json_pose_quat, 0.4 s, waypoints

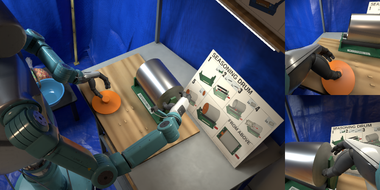R 622 -198 154, 19 78 -60, 97 -4 26, 70, tips 15 5 124, 21 89 126, 4 89 125. L 401 35 90, 29 -55 -79, -82 -57 9, 50, tips 15 -15 124, 21 -79 125, 4 -79 125. Base. Camera 101 -798 1234, 31 51 -80, 86 -50 1
{"right": {"position": [0.622, -0.198, 0.154], "rotation": [0.216, -0.604, -0.659, -0.392], "gripper": 0.070, "thumb": [0.015, 0.005, 0.124], "index": [0.021, 0.089, 0.126], "middle": [0.004, 0.089, 0.125]}, "left": {"position": [0.401, 0.035, 0.090], "rotation": [0.189, 0.844, -0.426, 0.266], "gripper": 0.050, "thumb": [0.015, -0.015, 0.124], "index": [0.021, -0.079, 0.125], "middle": [0.004, -0.079, 0.125]}, "base": [0.000, 0.000, 0.000]}

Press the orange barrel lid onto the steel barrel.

{"right": {"position": [0.622, -0.198, 0.155], "thumb": [0.015, 0.004, 0.124], "index": [0.021, 0.089, 0.125], "middle": [0.004, 0.090, 0.125]}, "left": {"position": [0.388, 0.034, 0.077], "rotation": [0.149, 0.831, -0.461, 0.272]}}
